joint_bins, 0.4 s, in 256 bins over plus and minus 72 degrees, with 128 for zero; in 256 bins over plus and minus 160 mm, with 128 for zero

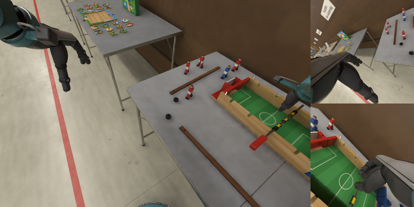R joints 88 69 -92 98 46 -75 89, 537 -472 126, -1 0 -100, 64 -76 0, 24, tips 15 28 124, 21 66 126, 4 66 125. L joints 86 59 -49 131 70 -102 61, 448 245 319, -3 0 -100, -100 0 3, 96, tips 15 12 123, 21 -106 124, 4 -106 125. Torso joints 270. Base. Camera 159 6 559, 63 5 -77, 8 -100 0

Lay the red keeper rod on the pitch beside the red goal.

128 128 128 128 128 128 128 63 128 128 128 128 128 128 128 128 128 128 128 128 128 128 128 128 255 128 128 128 128 128 128 128 128 128 128 112 119 128
